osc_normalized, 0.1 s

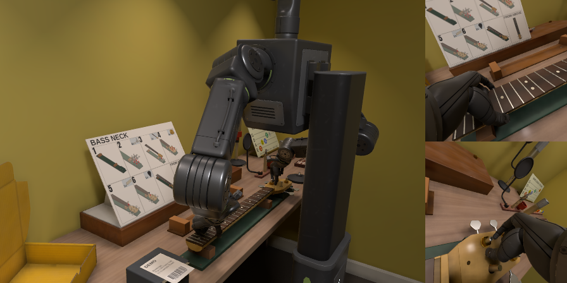R 236 -404 8, 1 1 -100, 70 -71 0, 13, tips 13 21 105, 12 55 105, 5 36 62, -8 33 56, -18 33 50. L 196 127 5, 2 -44 -90, -100 -5 0, 34, tips 12 -8 104, 12 -71 105, 5 -38 53, -8 -36 47, -18 -35 43. Base. Camera -350 892 525, 56 -79 -24, -81 -59 3

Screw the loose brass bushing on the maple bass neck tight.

[0.008, 0.019, -0.001, 0.000, 0.000, 0.000, 0.67, 0.000, 0.000, 0.000, 0.001, 0.009, -0.001, 0.000, 0.000, 0.000, 0.000, 0.000, 0.000, 0.000, 0.000, 0.000, 0.000, 0.000, 0.000, 0.000, 0.000, 0.000, 0.52, 0.000, 0.000, 0.000, 0.000, 0.000, 0.000, 0.000, 0.000, 0.000, 0.000, 0.000, 0.000, 0.000, 0.000, 0.000, 0.000, 0.000, 0.000]
